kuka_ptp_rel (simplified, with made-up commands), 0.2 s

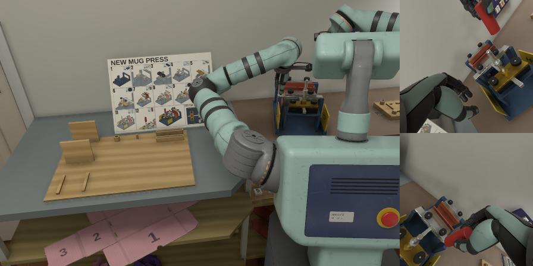R joints 147 53 -101 85 -108 85 -142, 624 -70 268, 1 0 -100, 100 -1 1, 17, tips 13 23 105, 17 54 105, 3 51 106. L joints 104 52 -48 111 113 -132 120, 556 83 194, 2 1 -100, -100 1 -2, 19, tips 13 -24 104, 18 -55 105, 3 -55 105. Torso joints 109. Base. Camera -498 298 688, 84 7 -54, 6 -100 -3

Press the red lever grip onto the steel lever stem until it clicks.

R: PTP_REL {A1 2.48, A2 -4.08, A3 0.87, A4 -1.18, A5 0.75, A6 2.78, A7 1.80}
R: GRIP(1.5)
L: PTP_REL {A1 -5.58, A2 5.34, A3 2.93, A4 5.58, A5 -0.52, A6 2.04, A7 -2.02}
L: GRIP(18.7)
SET_torso({t1 1.1})
